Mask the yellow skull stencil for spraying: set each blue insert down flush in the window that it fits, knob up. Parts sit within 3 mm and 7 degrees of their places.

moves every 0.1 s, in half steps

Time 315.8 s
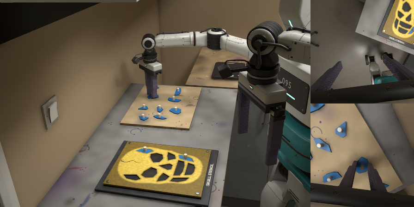C527 R479688639500600500444500583034e554619631 L548624432500600500475500597128e611569393

hold
hold
hold
hold
R500476500
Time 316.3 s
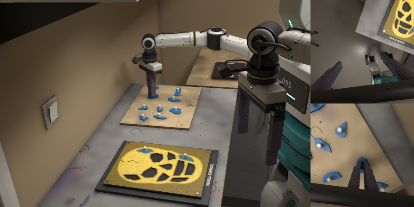C527 R479688639500600500444500583011e553619631 L548624432500600500475500597128e611569393

R498454499
R500454489500504500500
R502466477501508498500
R502480456500516500500e502490501
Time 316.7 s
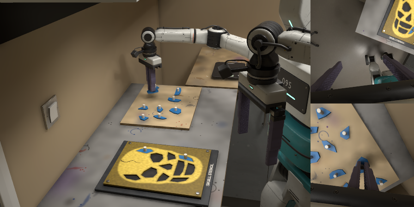C527 R479679637500600500446500584011e554617631 L548624432500600500475500597128e611569393

R502490430500526500500e504490501
R505496405500536500500
R505500388498542499500
R506500382498544499500
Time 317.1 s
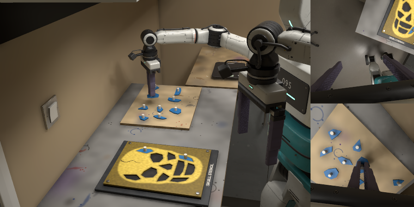C527 R479678618499600501469499595011e553616631 L548624432500600500475500597128e611569393

R504500379498544499500
R504500379498544499500
R506500382498544499500e464490471
R506500382498546499500
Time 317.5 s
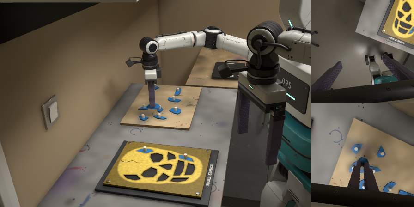C527 R480678595500600501497499600011e547616626 L548624432500600500475500597128e611569393

R504500381497546501500
R506502380498544499500
R506500382498544499500
R504500381498544499500e452492440
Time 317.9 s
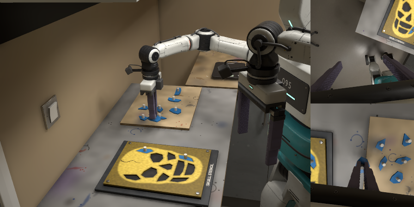C527 R482678566500600501534499594011e537615616 L548624432500600499475501597128e611569393

R504500381497544501500e453492434
R506498382499546502500e455494429
R506500382497546501500e460492426
R504500381498544499500
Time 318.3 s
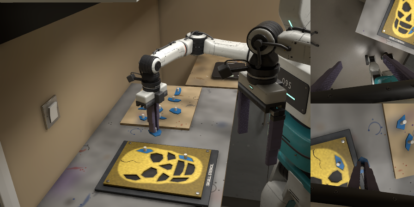C527 R483678540500600501564500577011e527613600 L548624432500600499475501597128e611569393

R502500385500544500500
R505502399499538502500
R504506418497530501500
R502512445497520501500
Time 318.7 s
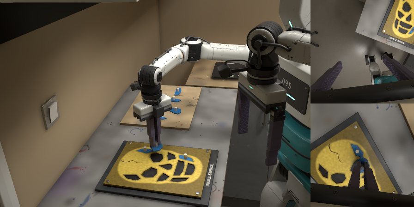C527 R484678518500600500583499556011e521613583 L548624432500600500475500597128e611569393

R502520468499512502500
R499526487
R499526497
R500516500498500499500
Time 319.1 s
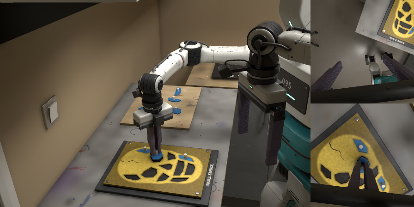C527 R484683513500600500586500552011e520615579 L548624432500600500475500597128e611570393

hold
hold
R499502502
R499506502503500499500
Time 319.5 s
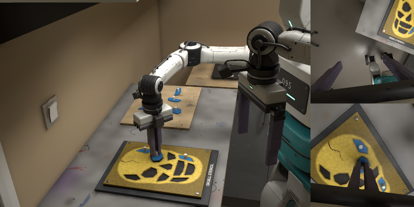C527 R484685514500600500586500552011e520616580 L548624432500600500475500597128e611570393

R500510500e498498493
R501512498e500496496
R500508500
hold
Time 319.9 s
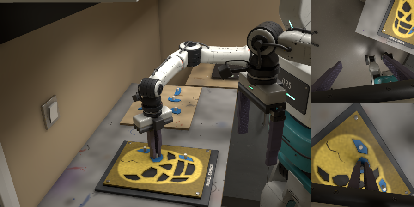C527 R484686514500600501586499552011e520616579 L548624432500600500475500597128e611570393

hold
hold
R500500500500500500512
hold
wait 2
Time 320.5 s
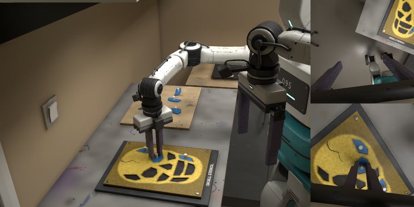C527 R484686514500600501586499552023e520616579 L548624432500600500475500597128e611569393

hold
hold
R500478500
R502458501
R501460509
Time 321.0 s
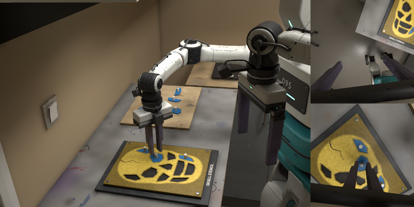C527 R484681514500600501586499552023e520614579 L548624432500600500475500597128e611569393

R499474523500498500511
R499486547500494500500
R498494570502492501500
R499498596502490501500
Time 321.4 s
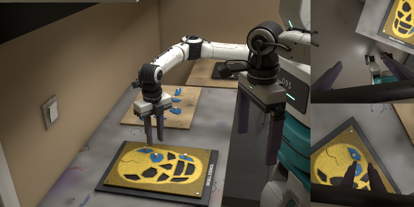C527 R484678526500600501583500556034e522613587 L548624432500600500475500597128e611570393

R499500611502488501500e532496588
R498500620504488501500
R498500620504486501500
R501500618502486501500
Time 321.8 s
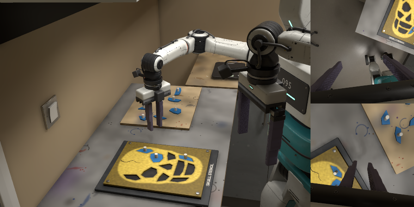C527 R483678552498600502577500564034e530613606 L548624432500600500475500597128e611570393

R501500618502488501500
R498500620504488501500
R498500620504488501500e551500557
R499500618504486501500
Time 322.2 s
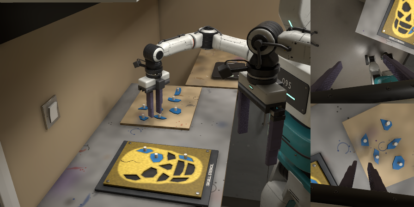C527 R483678578496600503571500571034e542614622 L548624432500600500475500597128e611569393

R499500618504486501500
R498500620504488501500
R498500620502488501500
R500500620502488501500
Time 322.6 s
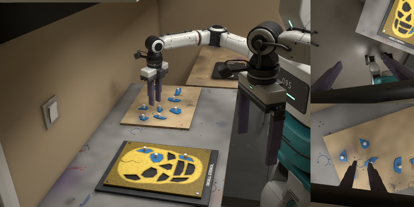C527 R483678604495600504563500577034e553616631 L548624432500600500475500597128e611569392

R499500618503488503500
R499500618503486503500
R498500620503486503500
R498500620503486503500
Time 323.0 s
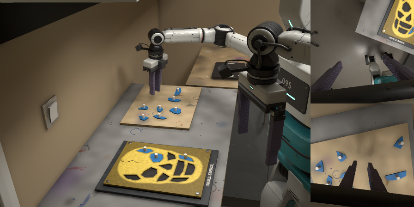C527 R483678630492600504555501583034e561618636 L548624432500600500475500597128e611569392

R499500618503488503500
R499500618504488501500
R498500615504486501500
R497502600503488503500
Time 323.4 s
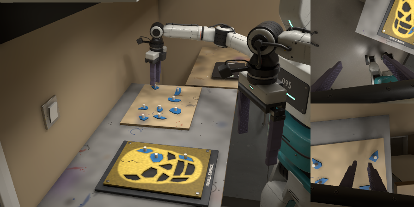C527 R483678655491599504547501588034e562618636 L548624432500600500475500597128e611569393

R498506581503492503500e486494492
R498510555504494501500e487494490
R495514530e490500494
R497518514502498501500e497504497
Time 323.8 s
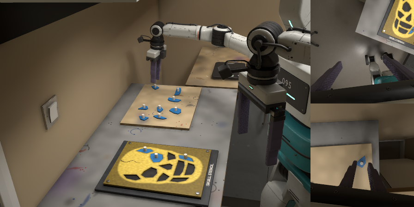C527 R482681665489599505543500590034e559617635 L548624432500600500475500597128e611569392

R499518504e502504501
R500512500e502502501
Re502500501
hold
hold
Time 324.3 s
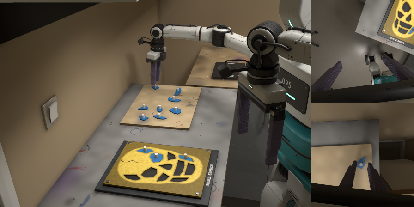C527 R482683666489599505543500590034e560618635 L548623432500600500475500597128e611569393

R496502499
R493506495
R493514495
R498522499
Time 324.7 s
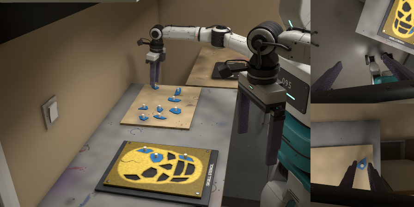C527 R481684665489599505543500590034e559618634 L548624432500600500475500597128e611569393

R500522500
R500516500
hold
hold
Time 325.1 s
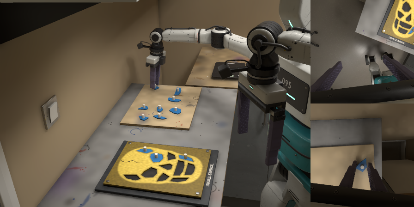C527 R481688665489599505543500590034e559619634 L548624432500600500475500597128e611569393

R500500500500500500466
hold
hold
hold
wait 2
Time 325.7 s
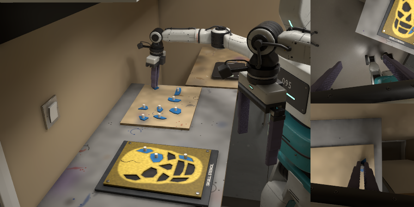C527 R481688665489599505543500590011e559619634 L548624432500600500475500597128e611569393

hold
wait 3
R500476500
R501454498
R502454490500502500500
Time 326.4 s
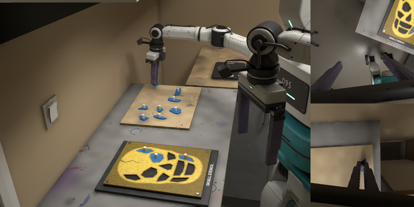C527 R481681665489599505543500590011e559618634 L548624432500600500475500597128e611569393

R502468477
R505480455500504500500
R508490430500506500500
R511496407498508499500
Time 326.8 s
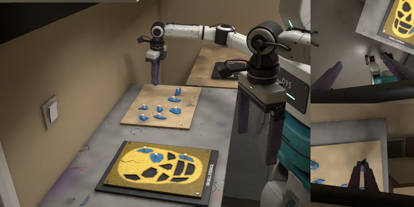C527 R483678653489599507547499588011e563618637 L548624432500600500475500597128e611569393

R511500390498510499500
R511500380498512499500
R513500378498512499500
R513502380496510499500
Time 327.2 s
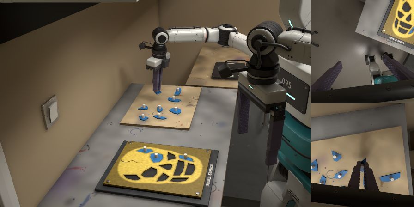C527 R485677628489599508554499584011e566618638 L548624432500600500475500597128e611569393

R511502380496510499500
R511502380498510499500e471490486 Le502500501
R513500380498512499500
R513498380498512499500
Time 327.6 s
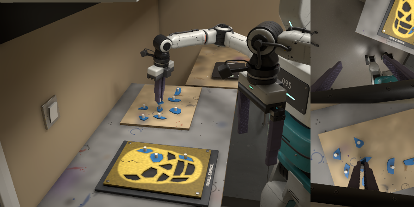C527 R488677602490599508561500579011e560617635 L548624432500600500475500597128e611569393

R513502380498510499500
R510502381498510499500
R512500382498510499500e440488455
R513500380498512499500e439482448
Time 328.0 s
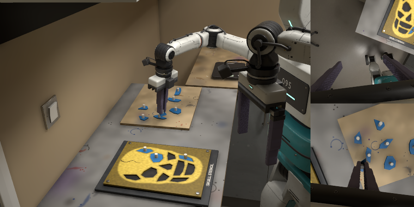C527 R490678576491599509567500574011e548615627 L548624432500600499475501597128e611569393

R513500380498512499500e437488441
R512500382498510499500e436492432
R512500382498510499500e442492430
R512500382497510501500e443492420
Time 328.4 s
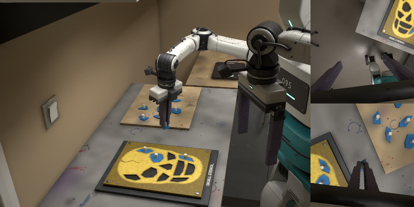C527 R493678550492599509573499568011e534612612 L548624432500600499475501597128e611569393

R512500382499510502500e448490413
R512500382500512500500
R511500384498512499500
R510502399497508501500
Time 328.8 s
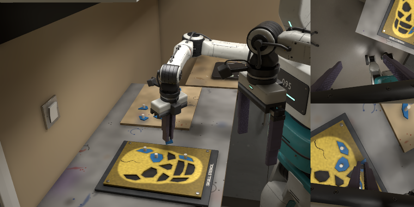C527 R496678524493599510579499562011e524611592 L548624432500600500475500597128e611570393

R508506419497506501500
R506512446497504501500
R502520468
R501526487500502500500
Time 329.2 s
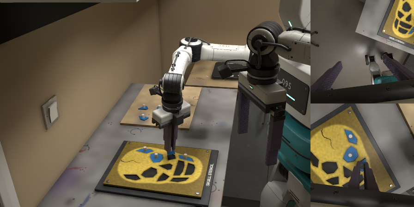C527 R497681514493599510580500560011e521612581 L548624432500600499475500597128e611570393

R500526496
R500516500
hold
hold
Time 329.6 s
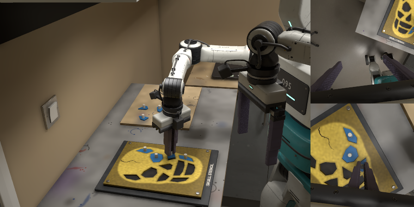C527 R497684514493599510581500559011e520614580 L548624432500600500475500597128e611570393

hold
R500504500
R500508500501500498500
R500512500
R500512500
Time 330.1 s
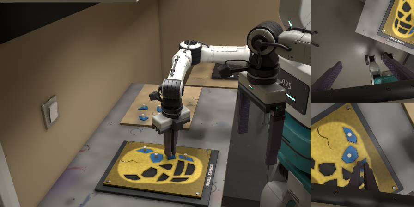C527 R497685514494599510581499559011e520615579 L548624432500600500475500597128e611570393

R500510500
hold
hold
R500502500500500500513
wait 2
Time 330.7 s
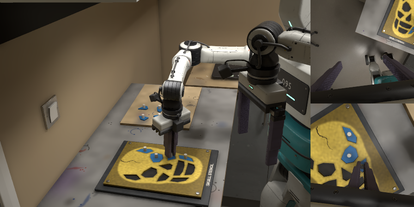C527 R497686514494599510581499559011e520615580 L548624432500600500475500597128e611570393

hold
hold
hold
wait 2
R500478500e501480498
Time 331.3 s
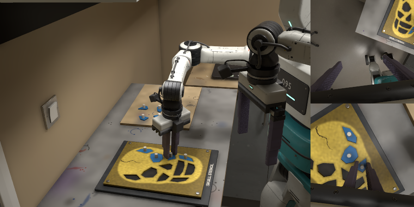C527 R497686514494599510581499559024e520616580 L548624432500600500475500597128e611570393

R499458502e502472501
R501460509
R503476525499500497511
R503486548
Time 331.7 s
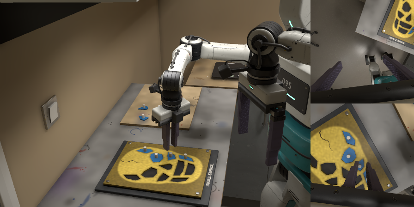C527 R497679518494599510581499559027e521611582 L548624431500600500475500597128e611569393

R505494571498500499500
R506498595498502499500
R507500612497502497500
R508500621
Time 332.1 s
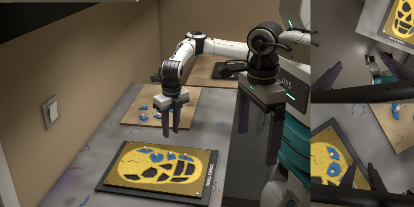C527 R498678539495600507581499559035e527613601 L548624432500600500475500597128e611569393

R510500622499500497500e563504602
R508500621499502497500e567502591
R509500620497502497500
R508502621
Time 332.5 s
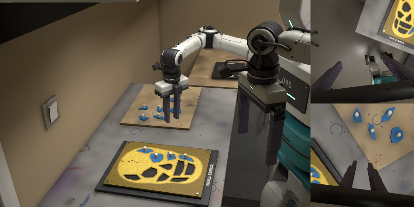C527 R500678562497600505581500558035e543614622 L548624432500600500475500597128e611569393

R508502621499500497500
R508500621499502497500
R509500620499502497500
R509500620498502499500
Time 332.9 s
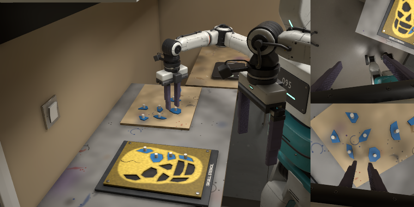C527 R502678592498600503582500558035e560617635 L548624432500600500475500597128e611569393

R508500621498502499500
R508500621499502497500
R508500617499500497500
R507502602499500497500
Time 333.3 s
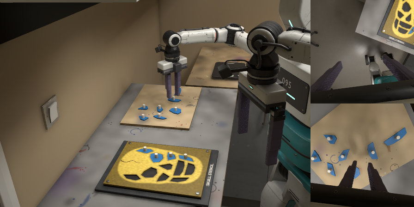C527 R504678615499600501582500557035e574619641 L548624432500600500475500597128e611569393

R506504584
R503510557
R500516532
R501518513500500500500
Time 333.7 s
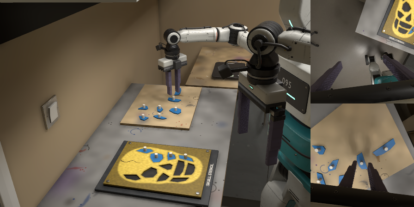C527 R505681629500600500582500557035e578619642 L548624432500600500475500597128e611569393

R500518504
R500512500
hold
hold
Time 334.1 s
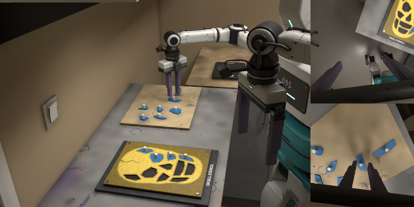C527 R505683629500600500582500557035e578619642 L548624432500600500475500597128e611569393

hold
R496514499
R494524498
R494524498
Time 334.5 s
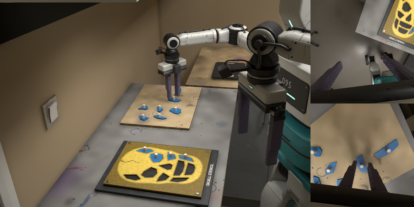C527 R504686628500600500582500557035e578619642 L548624432500600500475500597128e611569393

R498518499
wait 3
R500500500500500500466
hold
hold
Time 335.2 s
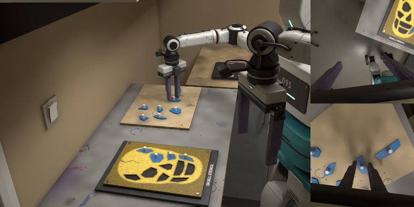C527 R504688628500600500582500557035e578619642 L548624432500600500475500597128e611569393

hold
hold
hold
hold
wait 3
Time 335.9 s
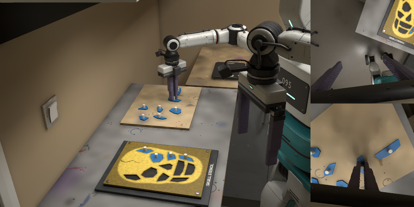C527 R504688628500600500582500557011e578619642 L548624432500600500475500597128e611569393

R500476500
R499454497
R501454487500496500500
R501468475500492500500
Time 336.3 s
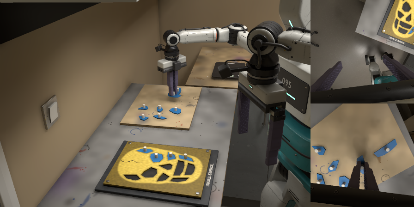C527 R504681627500600500582500558011e577619642 L548624432500600500475500597128e611569393

R502480451500482500500
R504490424500472500500
R505496399500460500500
R508500381500454500500
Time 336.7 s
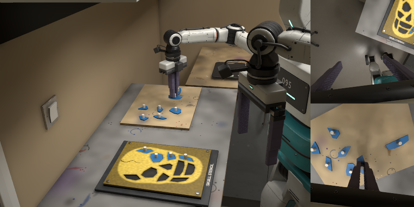C527 R505678612499600500568500573011e574619641 L548624432500600500475500597128e611569393

R507500372498452499500
R507500372498452499500e439490476 Le500502500
R507500372498450499500
R507498372500450500500
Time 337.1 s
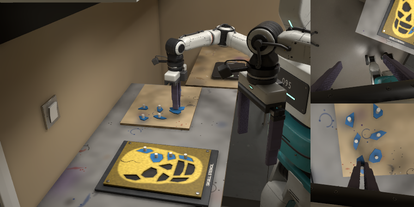C527 R506678584499600500537500593011e561617635 L548624432500600499475500597128e611569393

R509502373499452497500
R507500372498452499500
R507500372498450499500e421482432
R507500372497450501500
